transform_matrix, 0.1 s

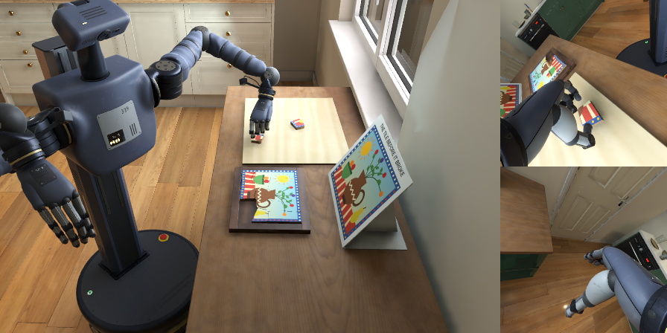R 420 -321 313, 0 0 -100, 100 0 0, 96, tips 15 -12 123, 21 106 124, 4 106 125, -13 107 122, -28 104 102. L 235 493 36, -1 0 -100, -35 94 0, 32, tips 16 -14 109, 16 -80 109, 6 -44 74, -10 -40 66, -21 -39 59. Base. Camera 1071 -532 891, -51 60 -61, 77 64 -1
right matrix: 0.001 1.000 -0.001 0.420 1.000 -0.001 0.000 -0.321 0.000 -0.001 -1.000 0.313; gripper: 0.096; thumb: 0.015 -0.012 0.123; index: 0.021 0.106 0.124; middle: 0.004 0.106 0.125; ring: -0.013 0.107 0.122; little: -0.028 0.104 0.102
left matrix: -0.936 -0.353 -0.007 0.235 -0.353 0.936 -0.003 0.493 0.008 -0.001 -1.000 0.036; gripper: 0.032; thumb: 0.016 -0.014 0.109; index: 0.016 -0.080 0.109; middle: 0.006 -0.044 0.074; ring: -0.010 -0.040 0.066; little: -0.021 -0.039 0.059
base: 0.000 0.000 0.000

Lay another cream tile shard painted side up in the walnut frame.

right matrix: 0.001 1.000 -0.001 0.420 1.000 -0.001 0.000 -0.320 0.000 -0.001 -1.000 0.313
left matrix: -0.932 -0.361 -0.007 0.236 -0.361 0.932 -0.004 0.493 0.008 -0.001 -1.000 0.028; gripper: 0.033; index: 0.016 -0.080 0.110
